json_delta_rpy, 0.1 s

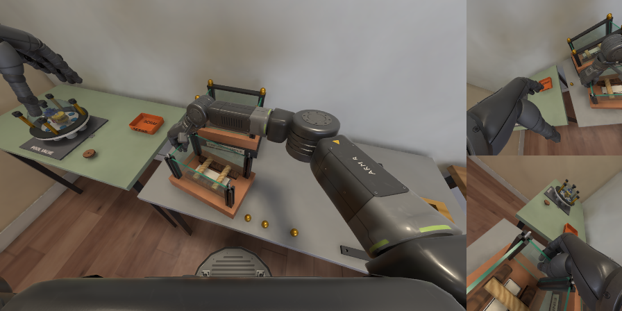R 487 201 162, -1 1 -100, 29 96 1, 0, tips 15 39 125, 20 56 125, 4 53 125, -13 50 121, -28 50 110. L 372 359 472, 0 0 -100, -100 0 0, 96, tips 15 12 123, 21 -106 124, 4 -106 125, -13 -107 122, -28 -104 102. Base. Head 0 51. Camera 70 4 649, 62 0 -79, 0 -100 0

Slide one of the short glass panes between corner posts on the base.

{"right": {"position": {"x": 0.1, "y": 0.0, "z": -0.9}}}
